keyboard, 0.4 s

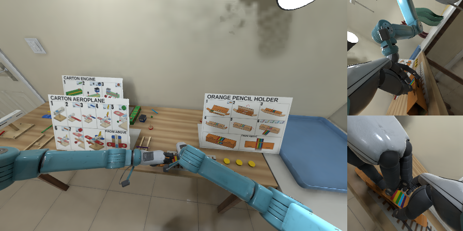R 34 539 291, 0 100 1, -9 -1 100, 56, tips 15 11 125, 21 83 126, 4 82 125. L -23 509 261, 52 80 29, -84 54 1, 4, tips 15 -36 125, 21 -55 125, 4 -56 125. Base. Head 3 41. Camera 569, 0 66 75, 100 0 0

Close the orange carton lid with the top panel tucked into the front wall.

R> a3 f1 s1 i6 L> a5 s17 i14 q7 l3 x2
